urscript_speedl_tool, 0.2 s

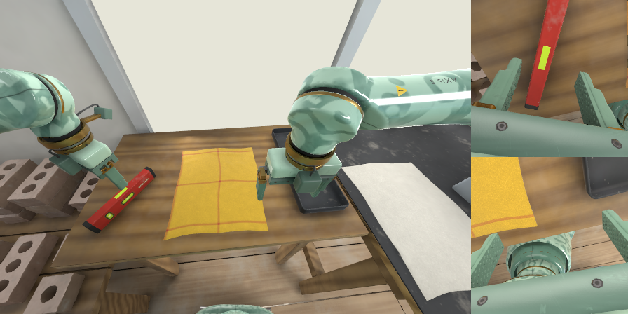R 114 318 181, 1 100 1, 100 -1 7, 110. L -304 333 227, 1 100 0, 90 0 -43, 60. Base. Camera 438, 0 74 67, 100 0 0

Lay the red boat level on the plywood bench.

speedl(in_tool([-0.007, -0.025, 0.043, -0.02, -0.03, -0.03]), a=5) # right
rq_move(0) # right
speedl(in_tool([-0.023, -0.032, 0.044, -0.01, 0.00, 0.09]), a=5) # left
rq_move(116) # left
set_base([0.000, 0.000, 0.00])
